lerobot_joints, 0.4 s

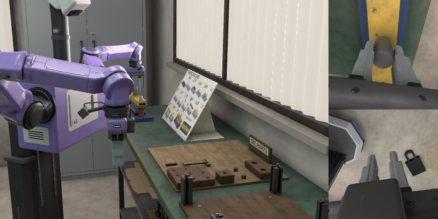R joints 165 50 19 110 -25 -94 26, 450 -330 987, 0 0 -100, 50 -87 0, 22. L joints 70 141 96 68 73 108 -166, -41 780 935, 0 0 -100, -87 -50 0, 31. Torso joints 652. Base. Camera 978 -1280 1404, -37 90 -25, 92 38 0
{"right_j1.pos": 165.1, "right_j2.pos": 50.3, "right_j3.pos": 19.4, "right_j4.pos": 109.5, "right_j5.pos": -25.3, "right_j6.pos": -94.0, "right_j7.pos": 26.4, "right_grip.pos": 23, "left_j1.pos": 69.8, "left_j2.pos": 140.5, "left_j3.pos": 95.8, "left_j4.pos": 68.3, "left_j5.pos": 72.6, "left_j6.pos": 108.1, "left_j7.pos": -166.3, "left_grip.pos": 33, "t1.pos": 651.5, "forward.pos": 0.0, "left.pos": 0.0, "turn_left.pos": 0.0}

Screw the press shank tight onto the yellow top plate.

{"right_j1.pos": 165.2, "right_j2.pos": 50.4, "right_j3.pos": 19.4, "right_j4.pos": 109.6, "right_j5.pos": -25.4, "right_j6.pos": -94.1, "right_j7.pos": 26.4, "right_grip.pos": 23, "left_j1.pos": 69.7, "left_j2.pos": 140.5, "left_j3.pos": 95.8, "left_j4.pos": 68.2, "left_j5.pos": 72.7, "left_j6.pos": 108.1, "left_j7.pos": -167.9, "left_grip.pos": 0, "t1.pos": 651.5, "forward.pos": 0.0, "left.pos": 0.0, "turn_left.pos": 0.0}
